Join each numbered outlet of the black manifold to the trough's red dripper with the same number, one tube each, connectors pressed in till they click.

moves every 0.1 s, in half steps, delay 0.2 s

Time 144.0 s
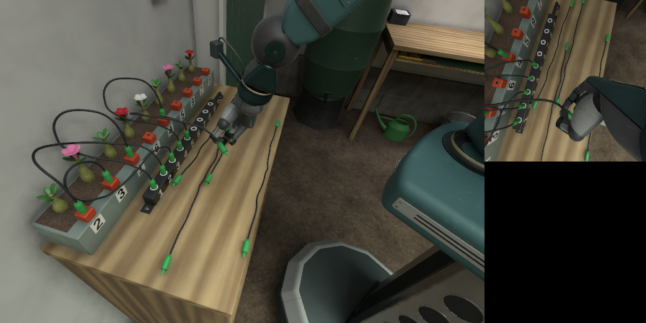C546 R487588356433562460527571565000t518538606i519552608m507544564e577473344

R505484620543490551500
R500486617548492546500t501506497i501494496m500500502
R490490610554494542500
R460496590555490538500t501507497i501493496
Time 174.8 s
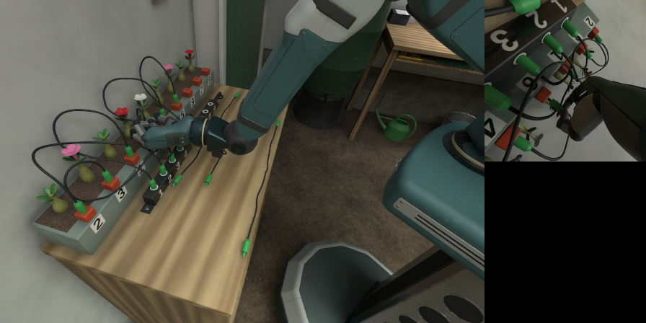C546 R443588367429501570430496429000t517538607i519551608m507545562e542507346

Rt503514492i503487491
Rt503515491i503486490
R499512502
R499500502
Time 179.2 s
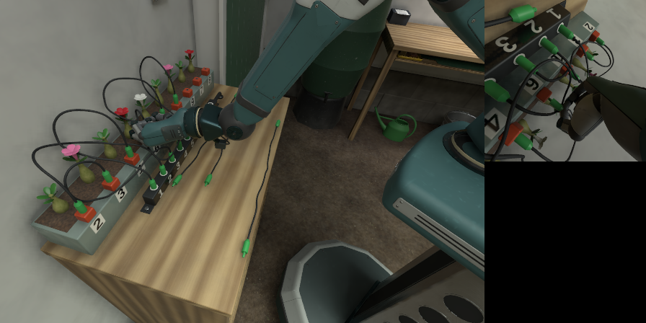C546 R442589368430516570430507429000t517538607i519551608m507545562e546501346

Rt503515492i503486491
R500512500t503515491i503486490
R500516500
R500524500
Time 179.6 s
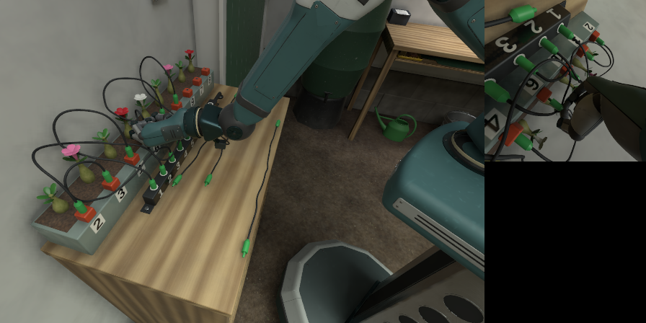C546 R442589368430516570430507429000t517538607i519551608m507545562e546501346

R500528500
R502532501
hold
R502530501
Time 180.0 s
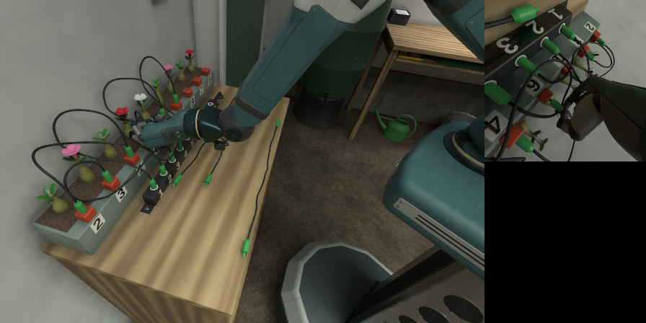C546 R442590368430516570430507429000t516538607i519551608m507545562e545502346

hold
hold
R500512502t503513492i503488491m500500501
R500504502500500500500t502505496i501497496m500499505
R500502502t501496500i499507499m500499509
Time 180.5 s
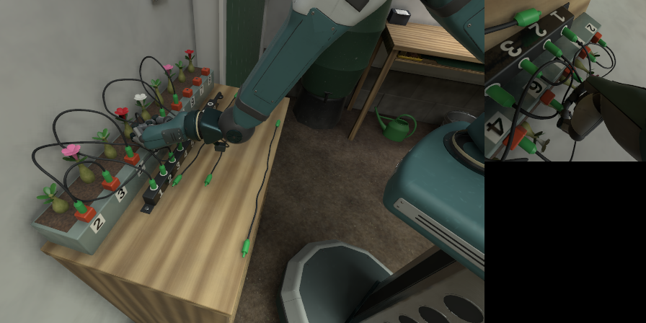C546 R442591368430516570430507429000t516538606i519551608m507545562e545502346

Rt501493500i499511500m500499507
Rt501492501i498511501
R501500498t501493501m500500502
R514488488500498500500t500498500i499504500m500500502
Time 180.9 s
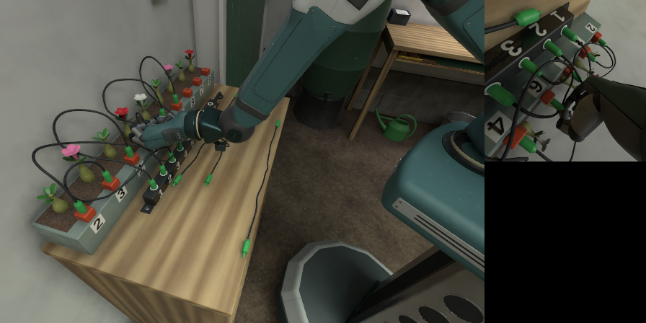C546 R442591368431517570430507429002t517534606i518559607m507544570e545502346

R529476474500496500500
R553470464493496498500i500500499m500500502
R575470461484498494500t500501500i500499500
R596478464475502490500i500498500m500500502
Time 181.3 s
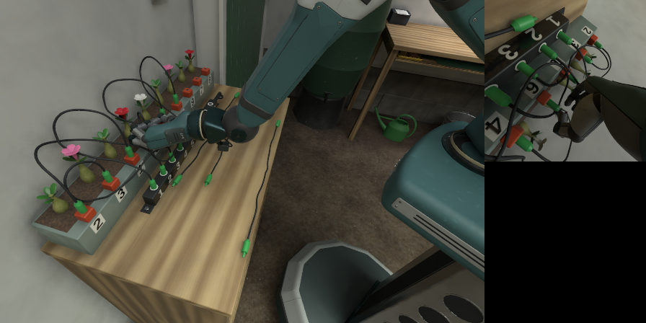C546 R446588364429517569431507428008t517531606i518564608m507544572e549496344

R608488471468506487500
R609496500461514485500
R599500534456524482500
R573504571457532484500
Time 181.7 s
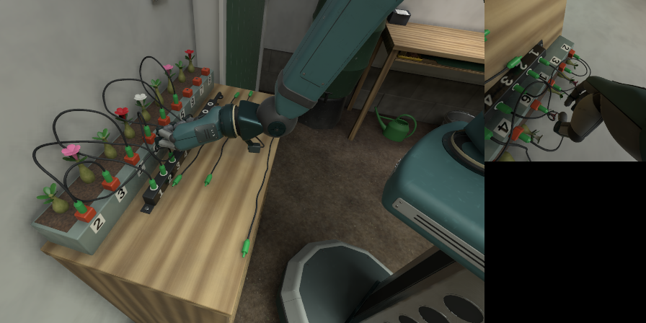C546 R467585357432535565430498428007t518531606i518563608m507544574e562483342

R549508599459538485500
R535510617462542487500
R529510620463544491500
R527510621463544493500
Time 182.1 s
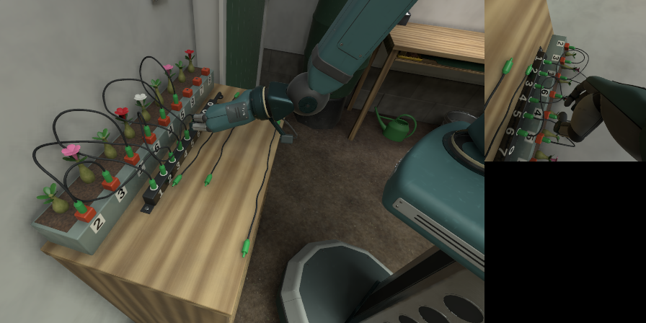C546 R481587372453561564415488449007t518531606i518563608m507544574e571477348

R527512621463546493500
R528516623466546494500
R528518623466546496500
R526522621467546498500
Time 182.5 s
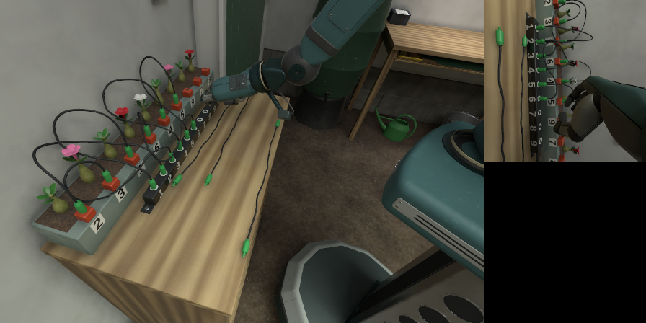C546 R487590396477580556403484482007t518531606i518563608m507544574e573478357

R526526621467546498500
R526528621467548500500
R526530621467548500500
R526532621467548502500
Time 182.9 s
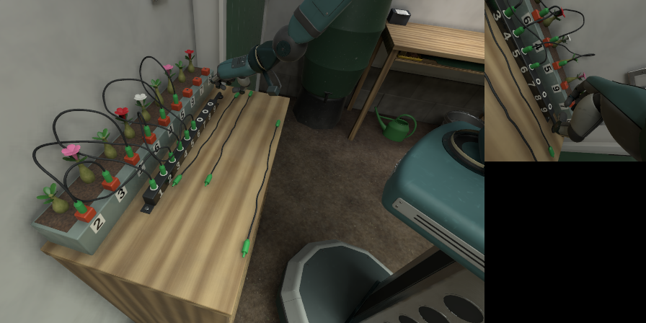C546 R493596420494592539403486519007t518531606i518563608m507544574e571483368

R525534619470546503500
R525536618472546503500
R522540608474542502500
R512550565482528502500
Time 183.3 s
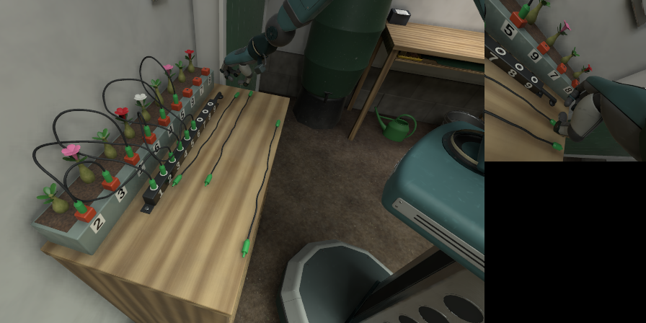C546 R498603444503599516416494553007t518531606i518563608m507544574e569493381

R501556520490512502500
R498538499
R500514498500500500500
hold
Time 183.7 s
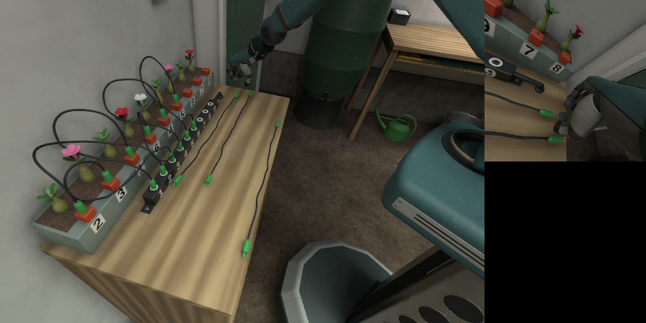C546 R499613454504600504426500567007t518531606i518563608m507544574e566502388

hold
R492510483500498500500
R486520468500494500500
R485526465500494500500
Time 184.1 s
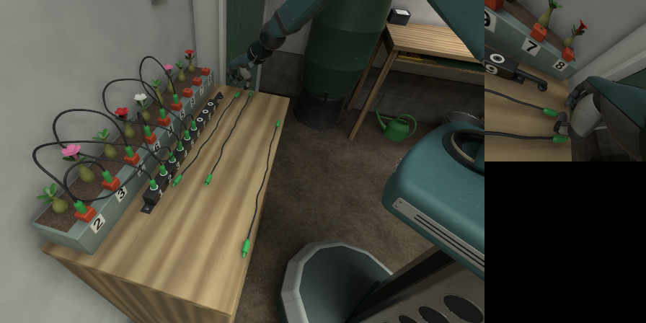C546 R499614454504600504426500567007t518531606i518563608m507544574e566502388

R489526472500494500500
R494528483
R498528492
R500518498
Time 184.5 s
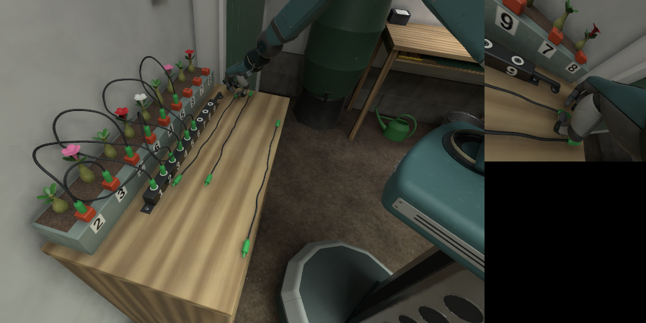C546 R497619448504600504423500564007t518531606i518563608m507544574e563504387

hold
hold
Rt500504500i501495500
hold
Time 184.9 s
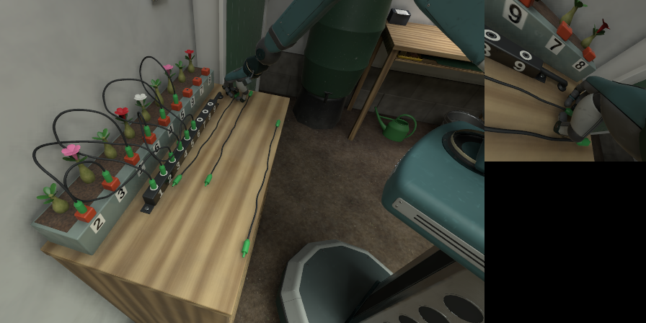C546 R497622447504600504423501564007t518531606i518563608m507544574e563505387

Ri501495500
Rt500502500i500495500
Rt500502500i500495500
Rt500502500i500495500
